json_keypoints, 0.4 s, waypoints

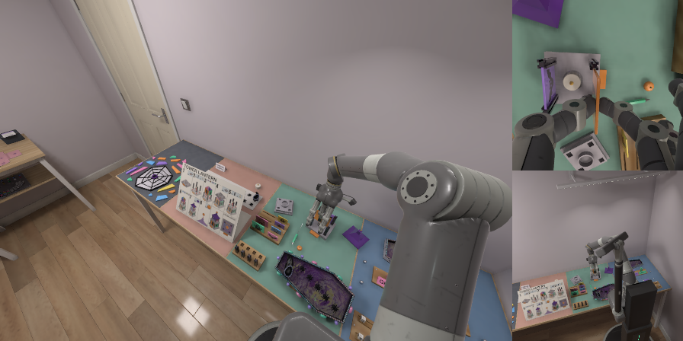R 590 192 160, -11 -8 -99, -98 18 9, 0, tips 0 -13 175, 30 95 176, 0 9 177, -30 95 176. Base. Head 33 42. Camera 10 203 868, 62 41 -66, 55 -83 0
{"arm": {"points": [603.1, 200.9, 279.4, 599.8, 189.9, 159.6, 580.3, 193.5, 161.4], "thumb": [0.0, -13.1, 175.2], "index": [30.3, 95.3, 175.9], "middle": [0.0, 8.6, 177.5], "ring": [-30.3, 94.7, 176.2]}, "base": [0.0, 0.0, 0.000], "head": [0.583, 0.726]}

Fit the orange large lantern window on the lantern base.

{"arm": {"points": [603.2, 201.0, 275.3, 599.9, 190.0, 155.4, 580.4, 193.6, 157.3], "thumb": [0.0, -3.3, 170.8], "index": [30.3, 95.4, 175.8], "middle": [0.0, -6.7, 170.0], "ring": [-30.3, 95.7, 176.3]}}
